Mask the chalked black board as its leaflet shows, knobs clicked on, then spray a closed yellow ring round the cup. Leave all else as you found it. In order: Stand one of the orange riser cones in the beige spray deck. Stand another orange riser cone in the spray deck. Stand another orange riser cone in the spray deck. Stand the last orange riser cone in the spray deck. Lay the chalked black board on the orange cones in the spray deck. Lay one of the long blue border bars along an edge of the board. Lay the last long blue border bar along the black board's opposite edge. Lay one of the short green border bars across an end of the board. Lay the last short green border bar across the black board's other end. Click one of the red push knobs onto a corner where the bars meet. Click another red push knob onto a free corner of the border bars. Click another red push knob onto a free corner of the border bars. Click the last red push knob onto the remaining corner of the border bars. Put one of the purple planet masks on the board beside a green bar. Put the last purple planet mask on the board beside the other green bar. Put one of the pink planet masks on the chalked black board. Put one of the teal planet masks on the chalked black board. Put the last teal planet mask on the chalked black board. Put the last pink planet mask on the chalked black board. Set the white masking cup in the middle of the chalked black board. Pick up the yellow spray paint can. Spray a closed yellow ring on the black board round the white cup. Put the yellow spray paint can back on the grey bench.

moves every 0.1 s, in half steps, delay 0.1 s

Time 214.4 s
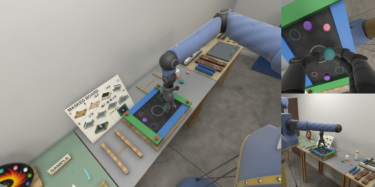C549 R530690385500600500538500408028t500476676i515527678m485527677e608582447

R433498412498472501500
R441504421500474500500
R450512432500480500500
R464520452500488500500e415408472
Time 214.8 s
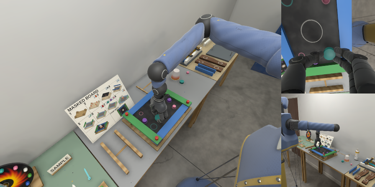C549 R513691364499600500559500419028t500476676i515526678m485527677e583585441

R478522471
R489512486
hold
R502496499
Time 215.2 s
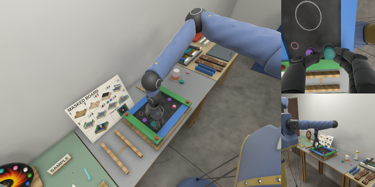C549 R508695357500600501564501423028t500476676i515527678m485527677e569574435

hold
hold
R500498496
hold
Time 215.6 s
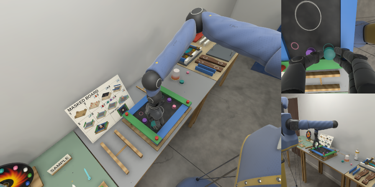C549 R508695357499600500563500423028t500476676i515526678m485527677e570574436

hold
hold
hold
R503498498
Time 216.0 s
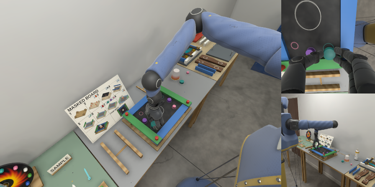C549 R507695357499600500563500423028t500476676i515526678m485527677e570575436

hold
hold
hold
R499516498
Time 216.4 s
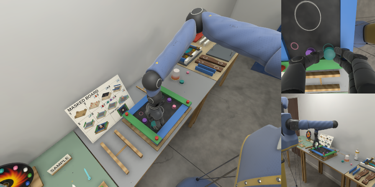C549 R508695357499600500563500423028t500476676i515526678m485527677e570575436

R498534501e493488500
R499538503498500501500e492490498
R498528501
R503516498
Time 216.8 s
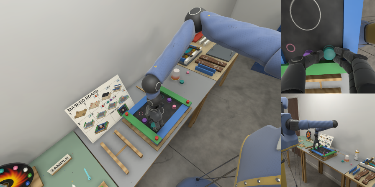C549 R507702358499600499563500423028t500476676i515526678m485527677e568574435

R501502497500500500500
hold
hold
hold
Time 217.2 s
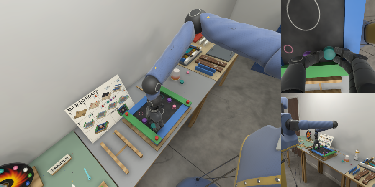C549 R508704358499600499563500423028t500476676i515526678m485527677e568575435

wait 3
Rt500507498i500494498m500494498
Rt500499500i500499500m500499500
Rt500498500i500502500m500502500
Rt500498500i500503500m500503500
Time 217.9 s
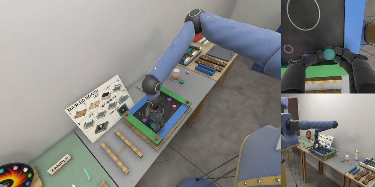C549 R507704358499600499563500423030t500474676i515527678m485527678e568575435

Rt500497500i500504500m500504500
Rt500491500i500507500m500507500
Ri500505500
Rm500503500
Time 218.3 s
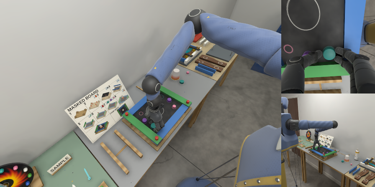C549 R507704358499600499563500423042t500468676i515532678m485533678e568575435

hold
hold
R501488497
R501472497
R503458501
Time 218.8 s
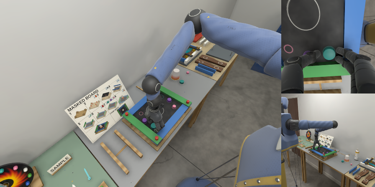C549 R507704358499600499563500423048t500464676i515534678m485535678e568575435

R508446509
R520450530500496500500
R537466557500492500500e577472531
R552482578500488500500e598482534
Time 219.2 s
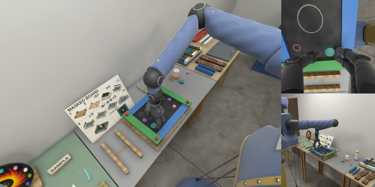C549 R509694360499600499564500423048t500464676i515534678m485535678e574569438

R557492590502484499500e608490535
R559496590501482497500e610494532
R557498590500482500500e613500525
R557498590500482500500e616500521
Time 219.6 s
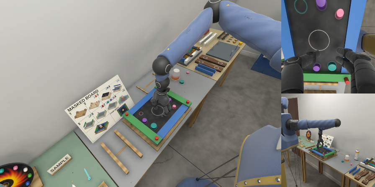C549 R521691380499600499572500431048t500464676i515534678m485535678e596565445

R558498589502484499500e607500515
R558496589502484499500e604500510
R558498589502484499500e607504508
R558496591502484499500e602506502
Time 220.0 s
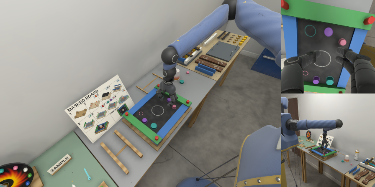C549 R532691398499600499580500440048t500464676i515534678m485535678e621565449

R558496591502482499500e595500499
R558498589502482499500
R558496589503484501500
R558498589502484499500
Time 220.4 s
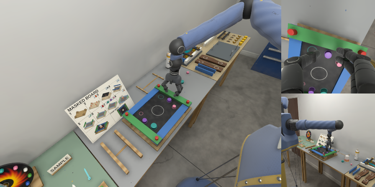C549 R545691418499600498587500451048t500464676i515534678m485535678e642565449

R557496590502482499500
R557496590502482499500
R558496589503484501500e563506485
R557498587503484501500e554502486
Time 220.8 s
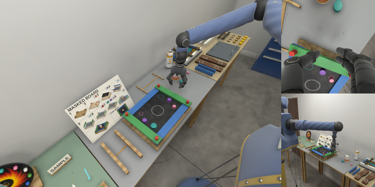C549 R559692441500600499594500465048t500464676i515534678m485535678e659567446

R558500589502484499500e551506488
R555508588502486499500e536510490
R555526584502488499500e524510493
R550540575502490499500
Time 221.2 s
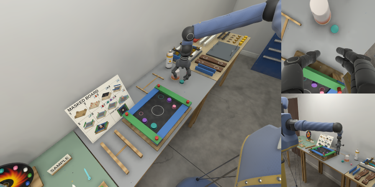C549 R571693461499600499597501476048t500464676i515534678m485535678e670568443

R540546562503494501500
R531544544
R521536527502498499500
R511522514
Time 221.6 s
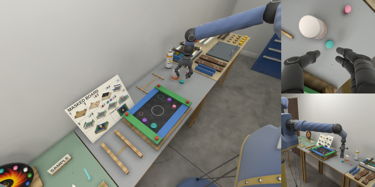C549 R580703476499600499598501481048t500464676i515534678m485535678e673571442

hold
R501498497
R501496495501500502500
hold
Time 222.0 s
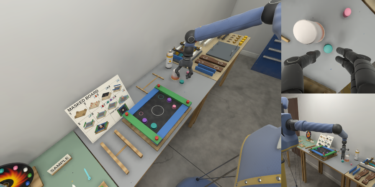C549 R582706478500600499598500482048t500464676i515534678m485535678e672572443

hold
R498512497t500499500i500501500m500501500
R497530495500502500500
R497544495
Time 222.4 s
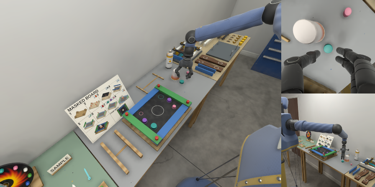C549 R582707478499600499598501482048t500464676i515534678m485535678e672572443

R498546497
R501540497
R501528497503500501500
R500512496
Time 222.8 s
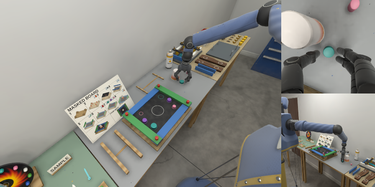C549 R581717478499600499598500481049t500463676i515535678m485536678e668575444

hold
hold
hold
hold
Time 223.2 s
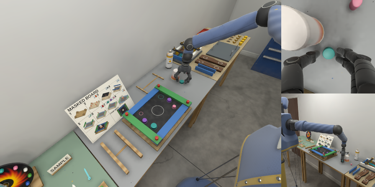C549 R581719478499600500598501481049t500463676i515535678m485536678e667575444

hold
R501498497t500505500i500496500m500496500
hold
R501496497i500496500m500496500
Rt500505500i500496500m500496500
Ri500496500m500496500
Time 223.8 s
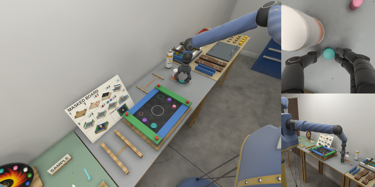C549 R581720478499600500598501481042t500468676i515532678m485532678e667575444

Rt500504500i500496500m500496500
Rt500504500i500496500m500496500
Rt500504500i500496500m500496500
Rt500499500i500500501m500496500
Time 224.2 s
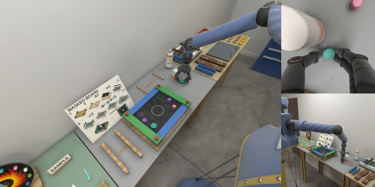C549 R581720478499600500598501481032t500473677i515527678m485527678e667575444

Rt500502499i500499500m500499500
Rt500508497i500494498m500496498
Rt500514496i500490497m500493498
R500486496t500510497i500493498m500494498
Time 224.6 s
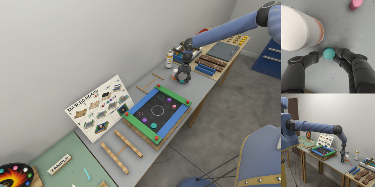C549 R581720478499600500598501481030t500474676i515526678m485526677e667575444

R500468496i500492498m500493498
R491448489t500509497
R479434477
R468426463t500510497i500491498m500492498
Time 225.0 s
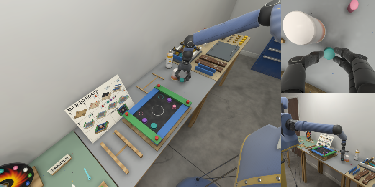C549 R580712477499600500598501481029t500475676i515526678m485526677e669574443

R459422455t500512496i500490497m500491497
R450424448500502500500t500513496i500489497m500490497e481480504
R443432441500506500500e467478508
R437448435497508499500
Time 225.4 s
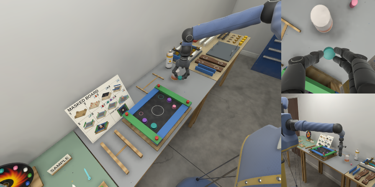C549 R570696467498600501598502480028t500475676i515526678m485526677e669571444

R432464429497512499500
R431480425499516498500
R428490424500518500500e431492514
R427496422498518501500e426492512
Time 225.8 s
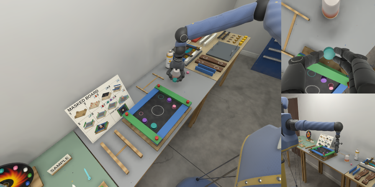C549 R557690454499600500596501471028t500475676i515526678m485526677e658568446

R427496422498518501500e425496511
R428496424498520501500e428500508
R429496426501520502500e427500507
R434500430501516502500e423500504
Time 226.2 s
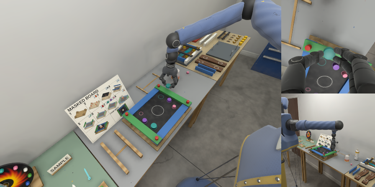C549 R540690436499600500590501456028t500475676i515526678m485526677e642566448

R441508437498512501500
R458520450498508501500
R474524469500504500500
R485514483
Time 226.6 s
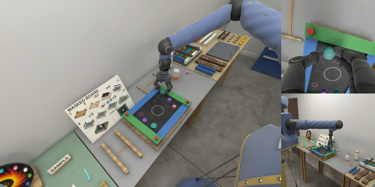C549 R528693424499600500586501449028t500475676i515526678m485526677e626567449

R495504491
hold
hold
hold
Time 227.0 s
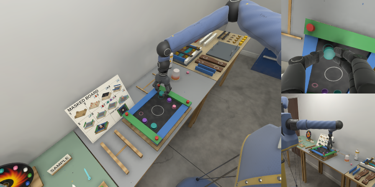C549 R527695423499600500586501448028t500475676i515526678m485526677e623568449

R498516497498500501500
R496534498
R497538499
R499530498
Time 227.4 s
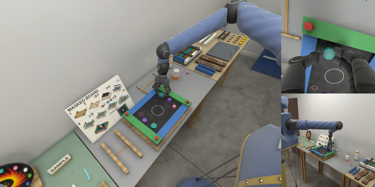C549 R526699423499600499586501448028t500475676i515526678m485526677e622570449

R501516497
hold
hold
hold
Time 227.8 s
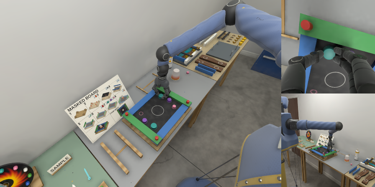C549 R526703423499600499586501448028t500475676i515526678m485526677e621572449

Rt500510497i500492498m500492498
Rt500503499i500497499m500497499
Rt500499500i500501500m500501500
Rt500498500i500502500m500502500
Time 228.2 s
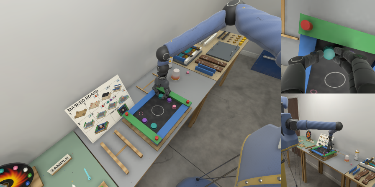C549 R526703423499600499586501448030t500474676i515526678m485526677e621572449

Rt500497500i500503500m500504500
Rt500496500i500504500m500504500
Rt500494500i500504500m500505500
Rm500502500
R501494497
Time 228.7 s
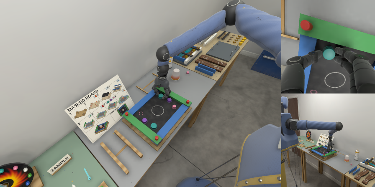C549 R526703423498600499586501448039t500469676i515531678m485531677e621572449

R501480497
R501464497
R507450503m500500501
R515444514
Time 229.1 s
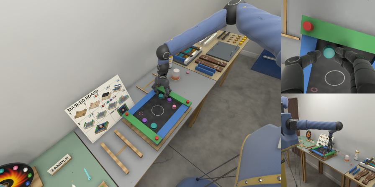C549 R526700423498600499586501448043t500466676i515532678m485532677e622571449

R536456537
R556472557e570488500
R567488572
R573496578
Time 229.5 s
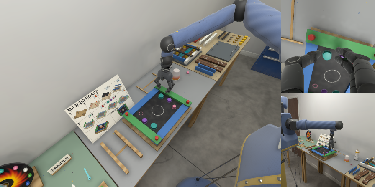C549 R533691431498600499586501448043t500466676i515532678m485532678e634567449

R573498578
R570496577
R572496576
R573496578
